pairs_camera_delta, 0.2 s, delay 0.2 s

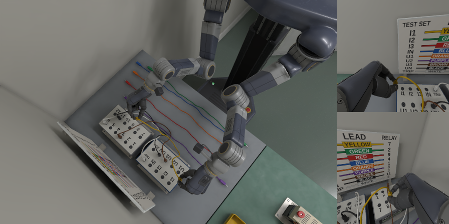R -132 20 929, -2 81 58, -99 6 -12, 0, tips 16 38 124, 16 58 125, 6 45 63, -10 43 56, -22 42 51. L 49 257 832, -49 17 86, 37 -85 37, 0, tips 15 -37 124, 16 -57 126, 6 -45 63, -10 -43 56, -22 -42 51. Base. Camera 1082, -5 -34 -94

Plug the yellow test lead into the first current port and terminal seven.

R: position x=-16 y=+28 z=-2 rotation rx=-7.3 ry=+7.4 rz=-2.3 grip=+1 thumb thumb_x=+4 thumb_y=+27 thumb_z=-13 index index_x=+5 index_y=-26 index_z=-13 middle middle_x=+0 middle_y=+0 middle_z=+0 ring ring_x=+0 ring_y=+0 ring_z=+0 little little_x=+1 little_y=+0 little_z=+0 | L: position x=-27 y=+28 z=+1 rotation rx=+7.5 ry=-7.5 rz=+2.1 grip=+1 thumb thumb_x=+7 thumb_y=-34 thumb_z=-18 index index_x=+7 index_y=+35 index_z=-19 middle middle_x=+0 middle_y=+0 middle_z=+0 ring ring_x=+0 ring_y=+0 ring_z=+0 little little_x=+0 little_y=+0 little_z=+0 | base forward=+0 left=+0 turn_left=+0.0
